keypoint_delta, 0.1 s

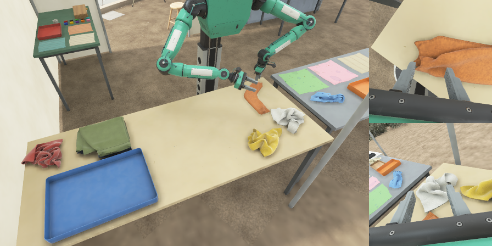R 418 839 1129, 92 27 -27, -33 19 -93, 55. L 563 1044 1499, -1 100 0, -57 0 -82, 52. Base. Camera 1870, -1 72 70, 100 2 0

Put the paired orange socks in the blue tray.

R471489501503475510514460504 L500500500 B500500500
